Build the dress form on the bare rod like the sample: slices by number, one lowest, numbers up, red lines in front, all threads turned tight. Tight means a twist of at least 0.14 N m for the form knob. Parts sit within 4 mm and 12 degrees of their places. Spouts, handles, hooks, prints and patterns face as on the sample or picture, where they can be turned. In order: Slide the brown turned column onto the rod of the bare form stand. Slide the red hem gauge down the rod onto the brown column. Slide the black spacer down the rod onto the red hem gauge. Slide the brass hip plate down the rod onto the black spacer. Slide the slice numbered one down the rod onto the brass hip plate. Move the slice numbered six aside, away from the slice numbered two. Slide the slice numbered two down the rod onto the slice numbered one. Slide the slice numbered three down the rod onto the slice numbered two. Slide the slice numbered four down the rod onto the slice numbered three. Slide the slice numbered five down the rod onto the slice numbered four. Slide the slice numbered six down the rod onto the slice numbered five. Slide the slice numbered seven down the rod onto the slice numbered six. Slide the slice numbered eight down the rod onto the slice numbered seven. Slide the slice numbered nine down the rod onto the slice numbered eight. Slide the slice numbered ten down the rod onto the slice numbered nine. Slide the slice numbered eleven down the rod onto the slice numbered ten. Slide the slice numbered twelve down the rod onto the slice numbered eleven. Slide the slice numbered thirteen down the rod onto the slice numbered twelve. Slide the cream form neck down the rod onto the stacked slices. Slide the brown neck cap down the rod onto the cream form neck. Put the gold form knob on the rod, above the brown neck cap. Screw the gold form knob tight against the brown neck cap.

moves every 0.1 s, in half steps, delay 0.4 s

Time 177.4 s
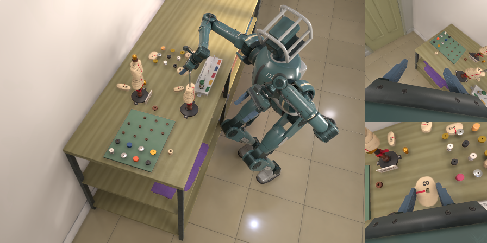C552 R496866637445582518532501595050e537824702 L561802501431569480473501596092e653805477

R507444463500462500500
R507444461500462500500
R507442461500462500500
R507444461500462500500
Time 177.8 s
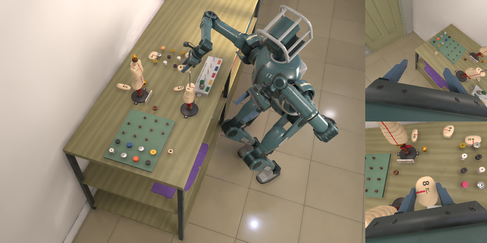C552 R498853629442582503505501600050e538821702 L561802501431569480473501596092e653805477

R507446461498462500500
R509446461500464500500
R509446459500464500500e496476485
R510446457500462500500
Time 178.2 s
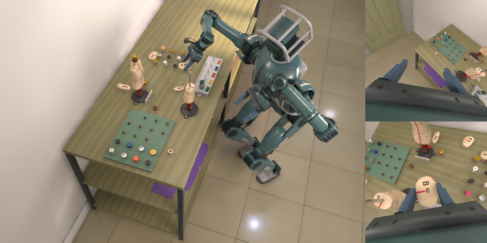C552 R500841621444582487477500597050e538817701 L561802501431569480473501596092e653805477

R510448457498462500500
R510450457498462500500
R510452455500462500500
R510454451500462500500
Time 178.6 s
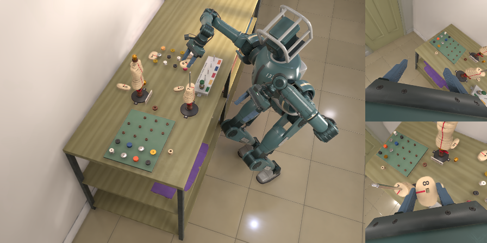C552 R502830612450582472452500587050e537813698 L561802501431569480472501596092e653805477

R511458449500464500500
R511464447500464500500
R511474443500462502500
R511486443500462500500
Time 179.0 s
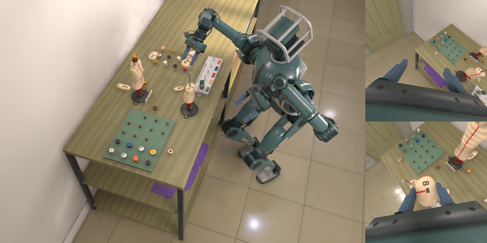C552 R504819603460582459429501570050e535809693 L561802501431569480472501596092e653805477

R510508453498468500500
R506528467498474500500
R504534484500484500500e496514503
R502528496
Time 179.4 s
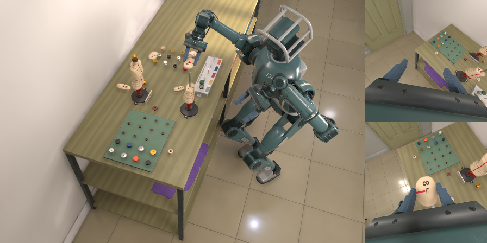C552 R507812591472582449412500548050e531806684 L561802501431569480472501596092e653805477

R500516500
R498506500500500500500
hold
hold
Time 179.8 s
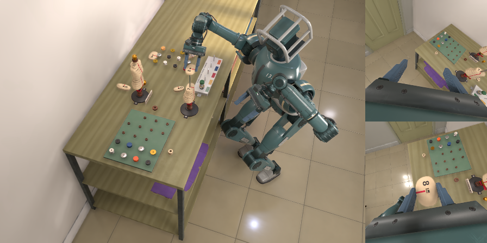C552 R508817585481582445406500533050e529808680 L561802501431569480473501596092e653805477

R502500502
R500502502
R500504502
R500508502
R500510500
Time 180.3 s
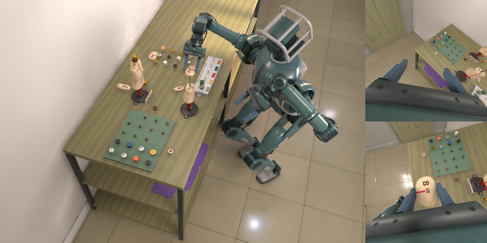C552 R508818585481582445406500533050e529809681 L561802501431569480473501596092e653805477

R500512500
R500514500
R500512500
R500506500
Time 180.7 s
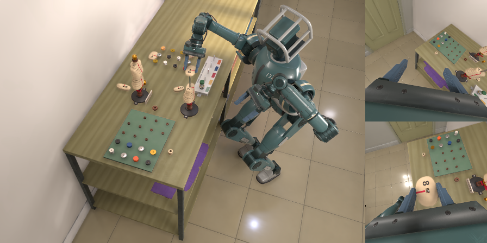C552 R508819585481582445406500533050e529809682 L561802501431569480473501596092e653805477

hold
hold
R500504500
R500510500
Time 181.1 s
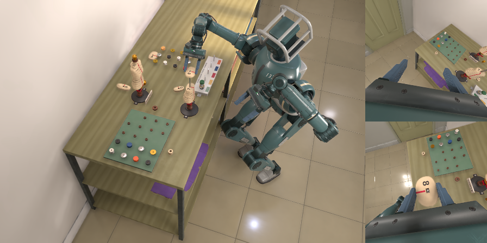C552 R508822585481582445406500533050e529810682 L561802501431569480473501596092e653805477

R500524500
R500538500
R500554500
R500564500
R500564500
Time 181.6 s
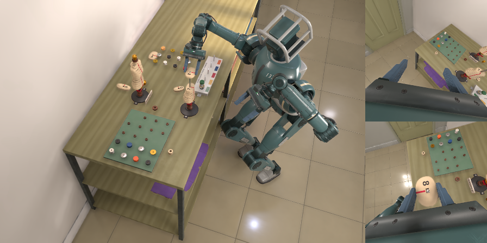C552 R508823585481582445406500533050e529811683 L561802501431569480473501596092e653805477

R500560500
R500550500
R500542502
R500530500e503506508
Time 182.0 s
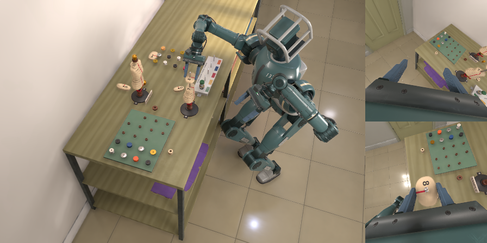C552 R508834585481582445406500533050e528816685 L561802501431569480473501596092e653805477

R500518500
R500508500
hold
hold
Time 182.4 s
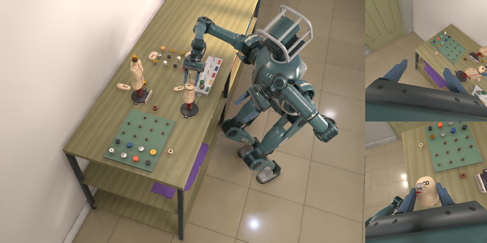C552 R508845586481582445406500533050e528820688 L561802501431569480473501596092e653805477

hold
R500500500500500500513
hold
hold
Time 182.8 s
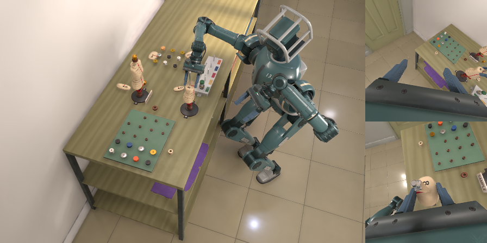C552 R508847585481582445406500533050e529821688 L561802501431569480473501596092e653805477

hold
hold
hold
R507482521500500500510
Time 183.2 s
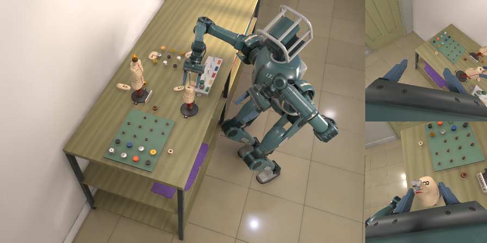C552 R508847585481582445406500533063e529821688 L561802501431569480473501596092e653805477

R515462544
R520448563498504500500
R515450570498508500500
R488468575498520502500
R458494575498530502500
R438514573498536502500
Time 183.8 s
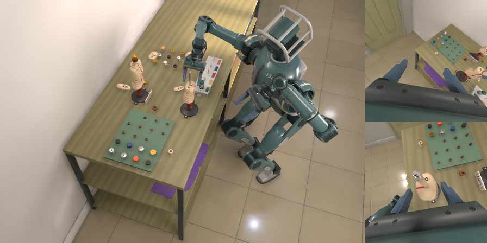C552 R509844590481581445406500533073e531820692 L561802501431569480473501596092e653805477

R431522568498538502500
R429526566498538502500
R427528563498538504500
R428530561498538504500
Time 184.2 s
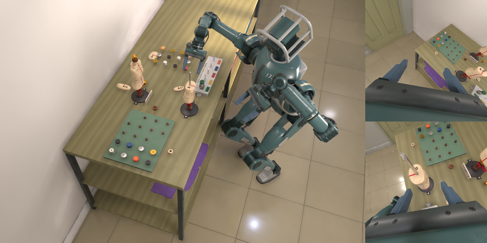C552 R507837606473580447411500546073e538822703 L561802501431569480473501596092e653805477

R428530559498538504500
R428530559498538504500
R430532560498538504500e507502505
R430532558498538504500
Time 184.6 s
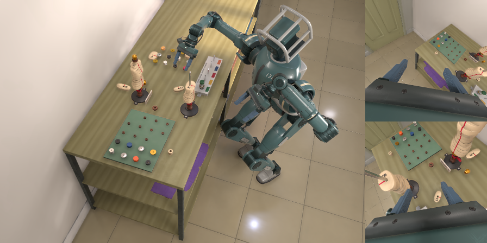C552 R492842620458579455427500569073e544826709 L561802501431569480473501596092e653805477

R430532558499538506500
R432536558499538504500
R432534558499538504500
R432534558499538504500
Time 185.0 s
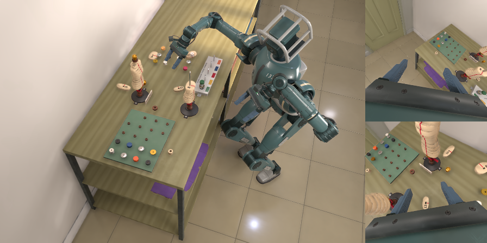C552 R476849632445577467449501586073e546828711 L561802501431569480473501596092e653805477

R434534556499538506500
R436534556499538506500
R436536556499538504500
R436538556501538504500
